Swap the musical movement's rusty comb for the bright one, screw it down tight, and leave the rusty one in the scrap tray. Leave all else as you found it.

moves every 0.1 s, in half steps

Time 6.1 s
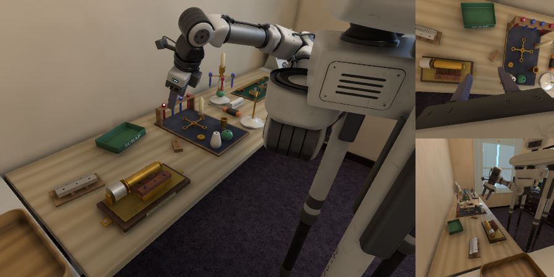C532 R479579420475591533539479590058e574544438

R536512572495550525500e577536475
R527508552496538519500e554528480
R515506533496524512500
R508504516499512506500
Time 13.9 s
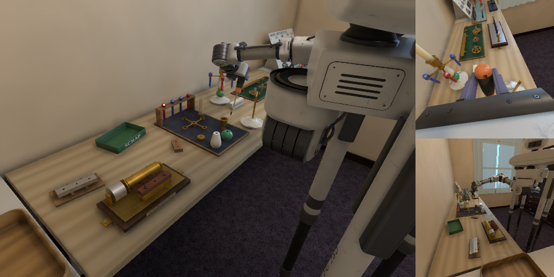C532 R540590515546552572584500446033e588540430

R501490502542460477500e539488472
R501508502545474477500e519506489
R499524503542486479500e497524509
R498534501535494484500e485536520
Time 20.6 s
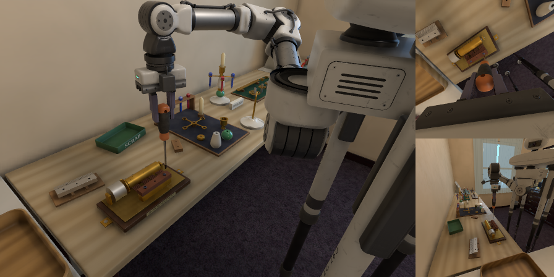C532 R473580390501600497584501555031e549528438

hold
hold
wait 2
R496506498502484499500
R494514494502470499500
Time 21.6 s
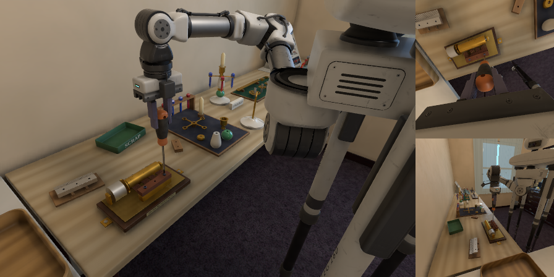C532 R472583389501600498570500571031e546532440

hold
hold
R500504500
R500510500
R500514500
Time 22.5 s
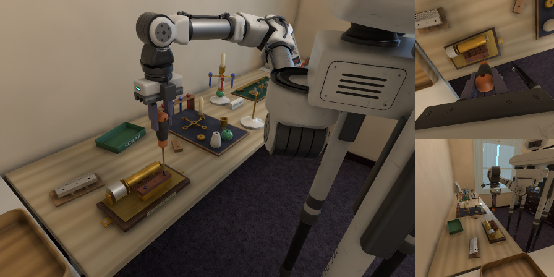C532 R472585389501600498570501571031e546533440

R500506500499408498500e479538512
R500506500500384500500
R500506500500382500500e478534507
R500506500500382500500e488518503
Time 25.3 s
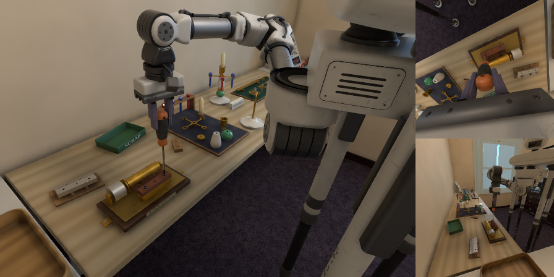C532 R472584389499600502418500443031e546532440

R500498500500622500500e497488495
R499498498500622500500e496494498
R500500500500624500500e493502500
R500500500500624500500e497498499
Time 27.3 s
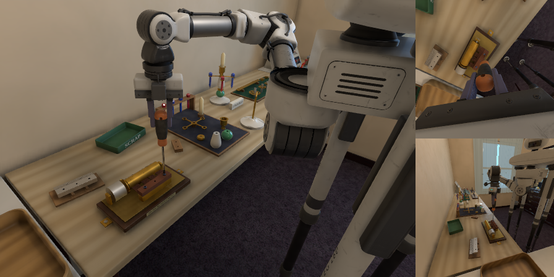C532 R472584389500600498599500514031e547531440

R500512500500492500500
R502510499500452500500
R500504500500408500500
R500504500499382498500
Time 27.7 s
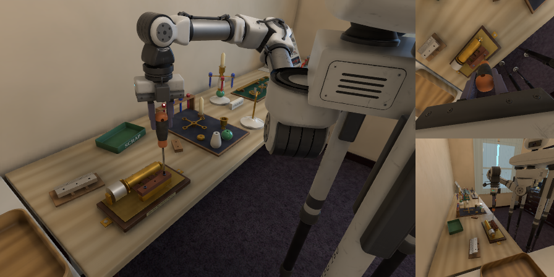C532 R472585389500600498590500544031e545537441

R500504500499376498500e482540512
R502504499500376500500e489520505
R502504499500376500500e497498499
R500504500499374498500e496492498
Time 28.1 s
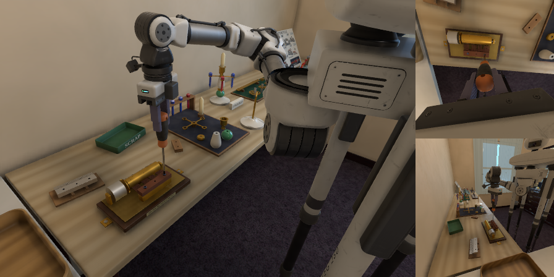C532 R472585389502600500525500597031e542542443

R500504500499374498500e496494498
R502504499499376498500e499494498
R502504499500376500500e497502499
R502504499499376498500e500498500
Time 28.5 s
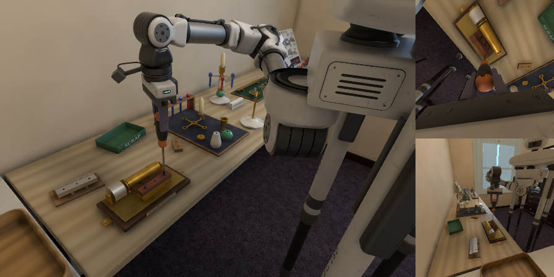C532 R472585389502600501442500581031e541540442

R500504500499374498500e498504501
R500504500499376498500e503502501
R502504499499376498500e499512503
R502504499500376500500e504508502
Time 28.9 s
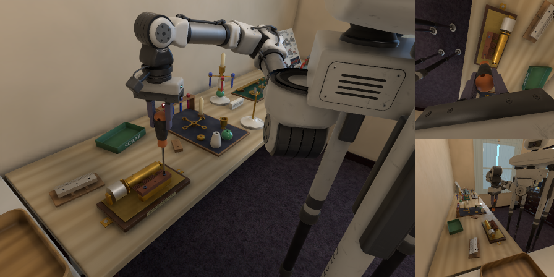C532 R472585389500600503400500508031e541541442

R502504499500374500500e506504501
R502504499499376498500e504508502
R500504500499376498500e504510502
R500504500499374498500e502514503
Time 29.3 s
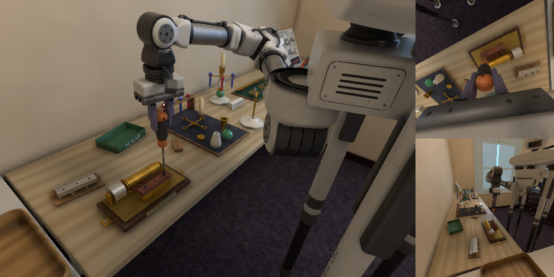C532 R472585389498600502430500429031e542542443

R503504501499374498500e508506502
R503504501500376500500e502518503
R503502501500384500500e492534506
R500498500499424498500
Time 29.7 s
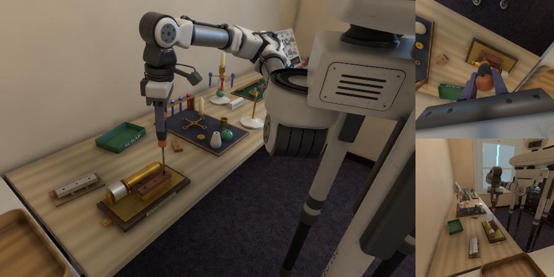C532 R472585389497600500508501400031e542546444

R500492500499476498500
R502492499499542498500e508472494
R502494499500592500500e518446488
R500498500500618500500
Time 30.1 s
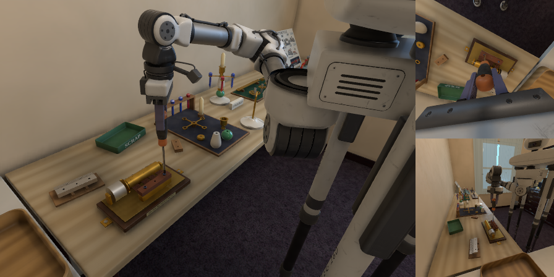C532 R472584389498600500490500401031e543542443

R500498500500622500500
R500500500500622500500
R500498500500622500500
R500498500500622500500e502470489
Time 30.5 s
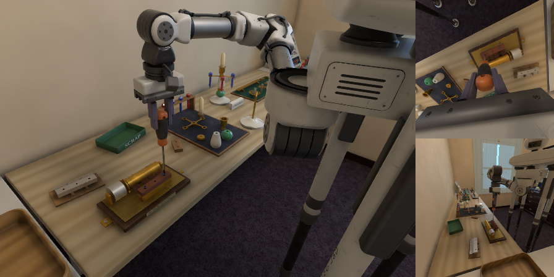C532 R472583389499600502418500443031e546531440

R500500500500622500500e493498500
R500500500500622500500e493498500
R500500500500624500500e493496497
R500498500499624498500e496502501
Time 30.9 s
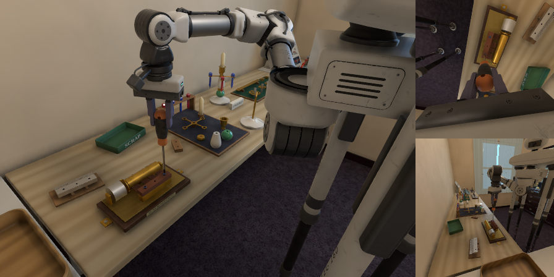C532 R472583389501600503404500527031e545530439

R499500498499624498500e497498499
R498500501500622500500e500500500
R500500500500622500500e499506503
R500500500500622500500e506500501
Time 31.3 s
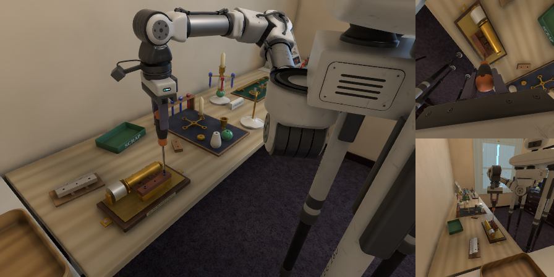C532 R472583389502600500458501591031e545531439

R500500500500624500500e502500499
R500500500500624500500e506504501
R500498500500622500500e506504501
R500498500500622500500e504506502
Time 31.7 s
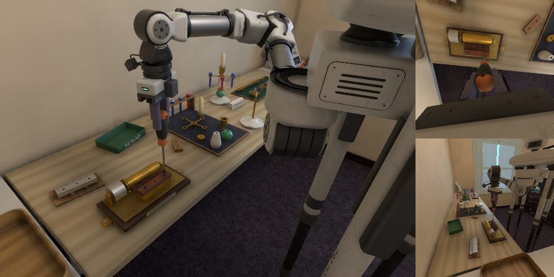C532 R472583389502600499543500590031e546531439

R500500500500624500500e509496499
R500500500500624500500e507506503
R501500502500614500500e509498499
R500500500500574500500
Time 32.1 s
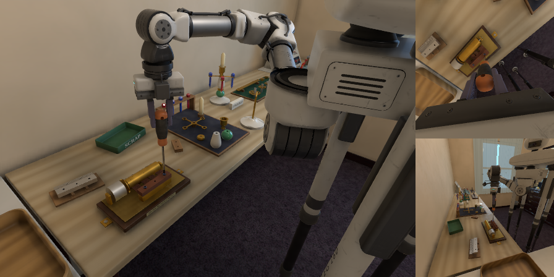C532 R472583389500600498596500527031e547531439

R500500500500530500500
hold
hold
R500506500500500500500
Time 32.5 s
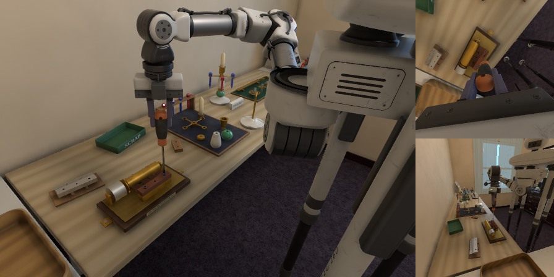C532 R472584389500600498599500514031e547530439

R500512500500492500500
R500510500500452500500
R500504500499408498500
R500504500499382498500e473562521
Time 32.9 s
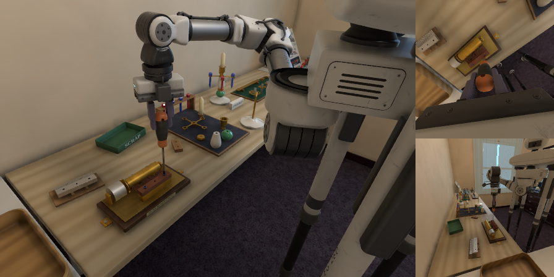C532 R472585389501600498585500553031e545535441

R501504502499376498500
R503504501500376500500e484526506
R502504499500376500500e497496499
R500504500499376498500e497494499
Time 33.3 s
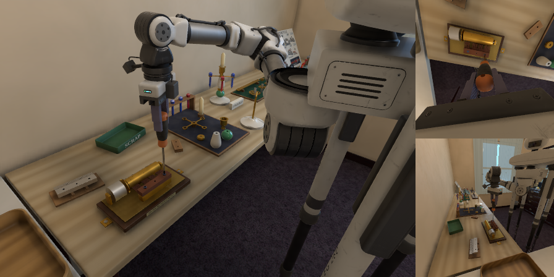C532 R472585389502600500514500599031e542541443

R500504500499376498500e496494498
R500504500499376498500e496502501
R502504499500376500500e500500500
R502504499500376500500e500502500
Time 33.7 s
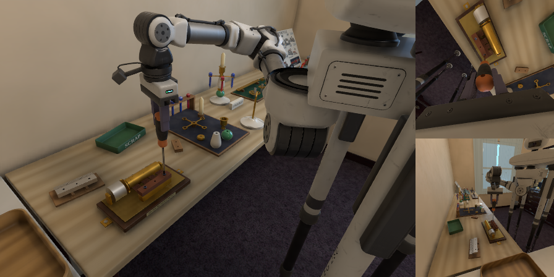C532 R472585389501600502433500574031e541541443

R500504500499376498500e500502500
R500504500499376498500e504496499
R502504499499374498500e501506502
R502504499500374500500e506502501
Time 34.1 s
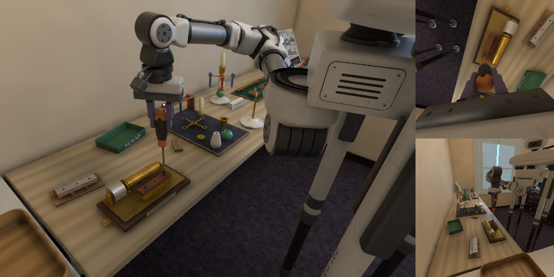C532 R472585389500600503400500496031e542540442

R502504499499376498500e501516504
R500504500499376498500e504508502
R502504499499376498500e504510502
R502504499499376498500e508504502
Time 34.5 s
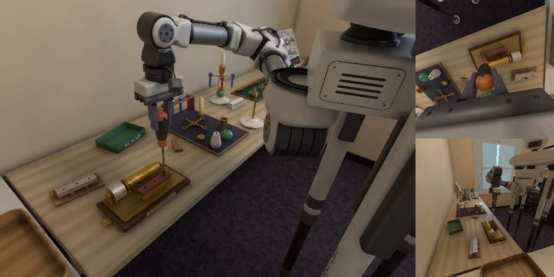C532 R472584389498600502438500421031e542542443

R502504499500376500500e504512502
R500504500499376498500e502512503
R500502500499384498500e494526506
R502498499499424498500
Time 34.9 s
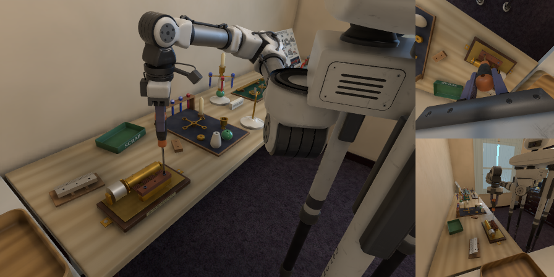C532 R472584389497600500516501401031e542544443

R502492499499476498500
R502492499499540498500e511470495
R500494500499592498500e518444488
R500498500500618500500
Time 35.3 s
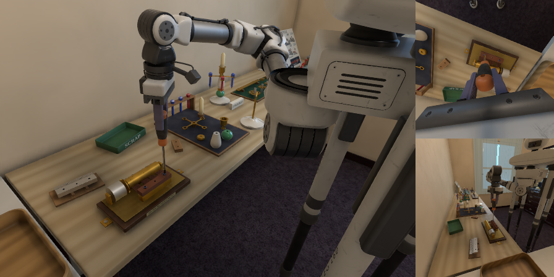C532 R472583389498600501479500402031e543540442

R500498500500622500500
R500500500500622500500
R500498500500622500500e502472489
R500498500500622500500e502480492
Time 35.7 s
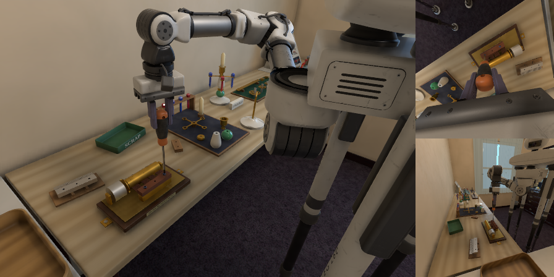C532 R472583389499600502412500453031e546531440

R500500500500622500500e498492497
R500500500502624499500e491502501
R500500500500624500500e493496497
R498500501500622500500e497498499
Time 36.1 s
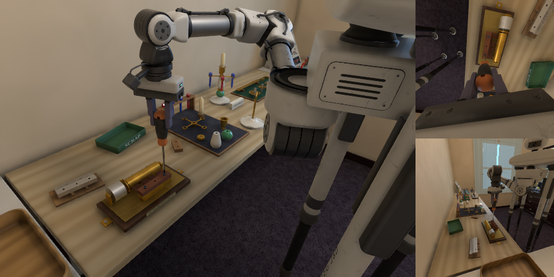C532 R472583389501600502407500537031e545530439

R500498500500622500500e497504502
R500500500500622500500e497506502
R500500500500624500500e498504501
R500500500499624498500e503500501
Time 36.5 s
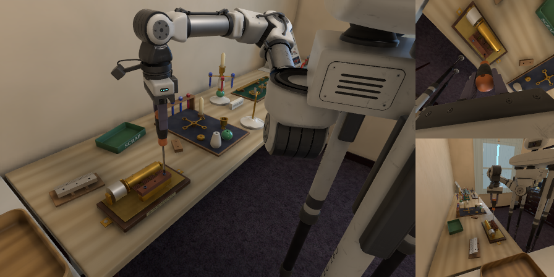C532 R472583389502600500469500595031e545531439

R500498500500622500500e504498499
R500500500500622500500e504504502
R500500500500624500500e507500500
R500500500500624500500e509498499
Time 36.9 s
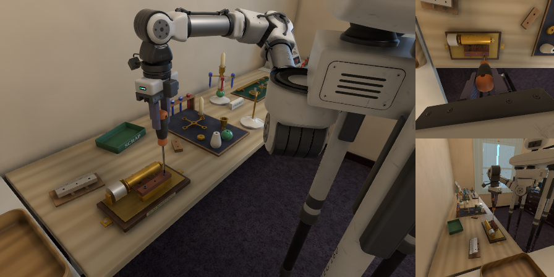C532 R472583389502600499553500585031e545531439

R500498500500624500500e511494498
R500498500500622500500e507506503
R500500500500614500500e508506504
R500502500500574500500
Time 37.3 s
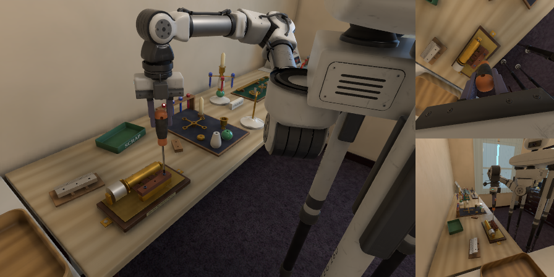C532 R472583389500600498598500519031e547531439

R500500500500530500500
hold
hold
R500506500
R500512500500492500500
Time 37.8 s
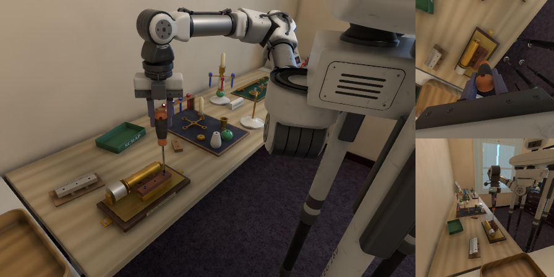C532 R472584389500600498599500514031e547530439

R500510500500452500500
R500504500499408498500
R500504500499384498500
R500504500499378498500e479540512
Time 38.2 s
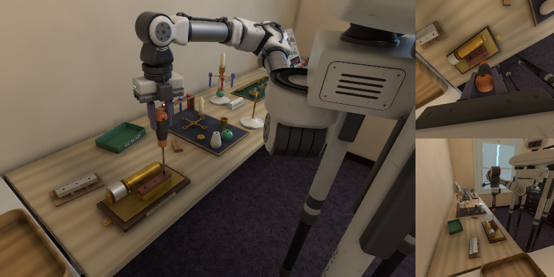C532 R472584389501600499578500562031e543539442

R500504500497376499500e489520505
R500504500499374498500e496498501
R502504499500374500500e493504500
R502504499500376500500e497500499
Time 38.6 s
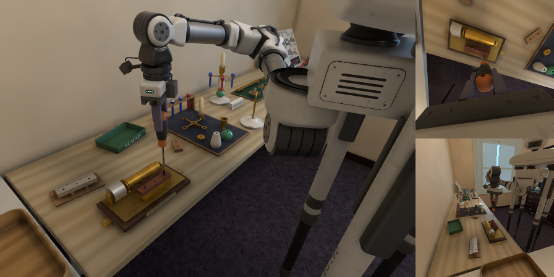C532 R472584389502600500503500600031e541541443

R502504499499376498500e497498499
R500504500499376498500e498502501
R500504500499376498500e500498500
R502504499499376498500e499508503
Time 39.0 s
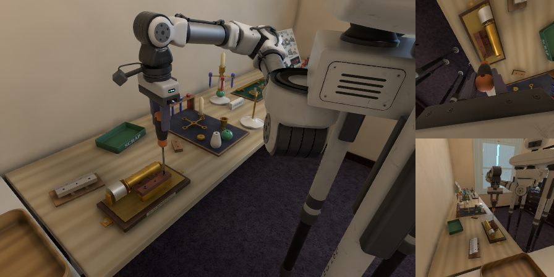C532 R472584389502600502425500567031e541540442

R502504499499376498500e506500501
R502504499499374498500e504506502
R500504500499376498500e507504503
R502504499499376498500e506502501
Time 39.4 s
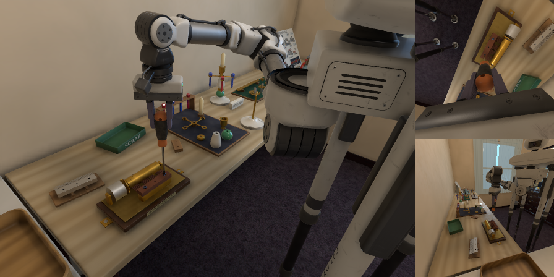C532 R472584389500600503401500485031e541541443

R502504499499376498500e504508502
R502504499499376498500e505512504
R500504500499376498500e502514503
R501504502499374498500e508506502
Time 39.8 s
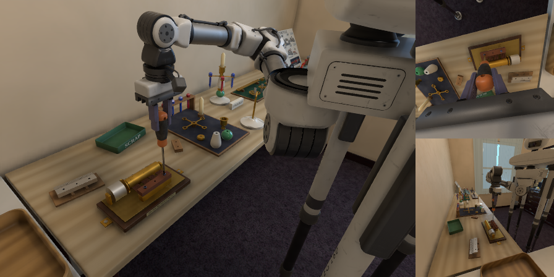C532 R472584389498600502447501415031e542542443

R503504501499374498500e502516503
R502502499499384498500
R502498499499424498500e487530506
R500492500499476498500
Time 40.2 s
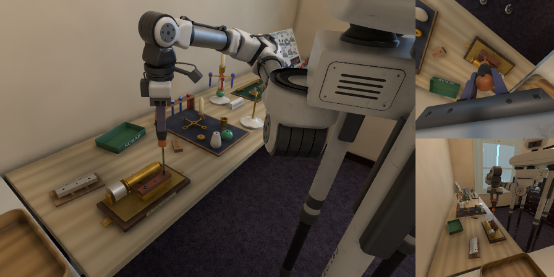C532 R472584389498600500519501402031e541547444

R502490499497542499500
R502494499500592500500e517450489
R500498500500618500500e522434483
R500498500500622500500
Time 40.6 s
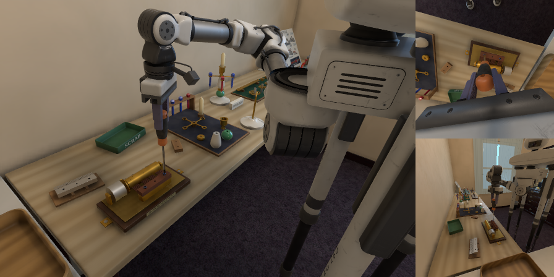C532 R472583389498600501469500405031e544538442

R500498500500622500500
R500500500500622500500e507460486
R498500501500624500500e501476490
R500500500500624500500e493500500
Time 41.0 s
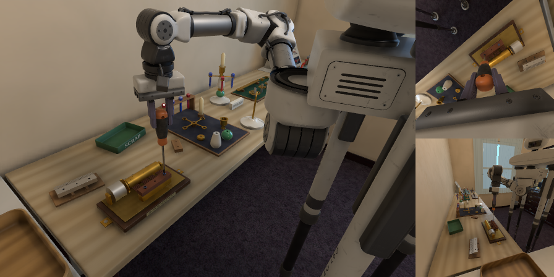C532 R472583389499600502407500463031e546530439

R500500500499622498500e489506502
R500500500500622500500e494498499
R500500500500622500500e497498499
R500498500500622500500e496498498
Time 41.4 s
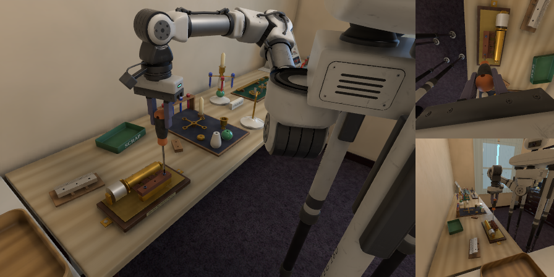C532 R472583389501600502412500547031e545530439

R500500500499624498500e497500499
R500500500500624500500e500502500
R500500500500622500500e503500501
R500498500500622500500e503502501
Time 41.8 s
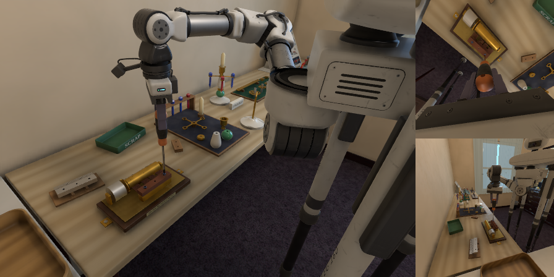C532 R472583389502600500479500598031e545530439

R500498500500624500500e504500499
R500500500500624500500e509498499
R500500500500622500500e506504501
R500500500500622500500e506502501
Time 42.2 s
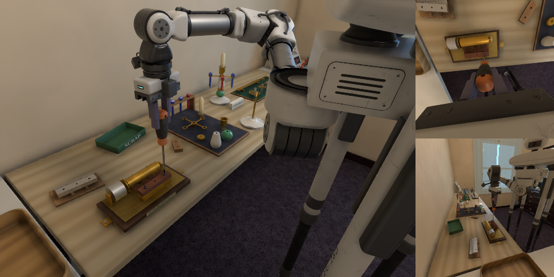C532 R472583389502600498562500579031e546530439

R500500500500624500500e505508504
R501500502500616500500e511496498
R500500500498574501500
R500498500500530500500
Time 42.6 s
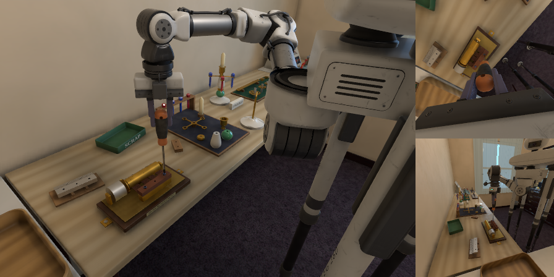C532 R472583389500600498599500516031e548530439

hold
hold
R498508501
R498514501500492500500
